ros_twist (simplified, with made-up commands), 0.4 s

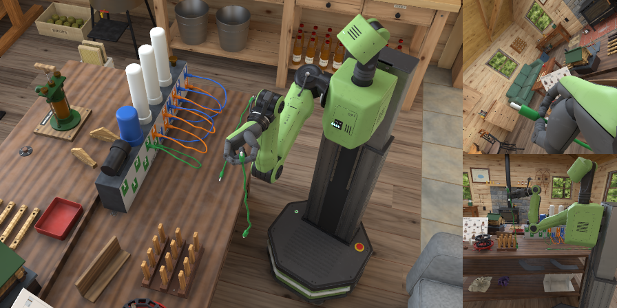R 587 -100 1375, 72 67 -17, 64 -74 -18, 0, tips 18 37 106, 20 54 108, 7 45 63, -10 43 55. Base. Camera 1239 325 2345, -53 -37 -76, -58 81 0

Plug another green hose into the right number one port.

twist: {linear: {x: 0.000, y: -0.002, z: -0.001}, angular: {x: 0.00, y: 0.00, z: 0.00}}
gripper: {position: 0.000}
thumb: {thumb_x: 0.000, thumb_y: -0.003, thumb_z: 0.003}
index: {index_x: -0.002, index_y: 0.003, index_z: 0.003}
middle: {middle_x: 0.000, middle_y: 0.000, middle_z: 0.000}
ring: {ring_x: 0.000, ring_y: 0.000, ring_z: 0.000}
cmd_vel: {linear: {x: 0.046, y: -0.004}, angular: {z: -0.504}}
